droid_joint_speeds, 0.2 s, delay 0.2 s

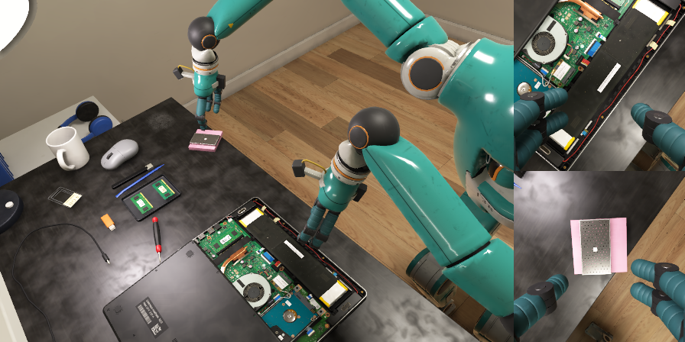R joints 53 129 -56 90 -57 56 -54, 389 -662 95, 10 -14 -98, -80 -60 1, 55, tips 0 -36 145, 12 35 146, -12 35 147. L joints 114 9 -53 89 -121 100 -54, 453 -211 124, 28 -25 -93, -83 -56 -10, 55, tips 0 37 146, 12 -35 147, -12 -35 147. Torso joints 320. Camera 763 113 736, -38 -59 -71, -77 63 -11

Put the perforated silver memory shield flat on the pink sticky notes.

[-0.04, 0.26, -0.07, 0.37, -0.24, -0.41, 0.32, 0.56, 0.000, 0.000, 0.000, 0.000, 0.000, 0.000, 0.000, 0.000, 0.000, 0.00, 0.01, 0.00, 0.01, 0.00, 0.00, 0.00, 0.56, 0.000, 0.000, 0.000, 0.000, 0.000, 0.000, 0.000, 0.000, 0.000, 0.000]
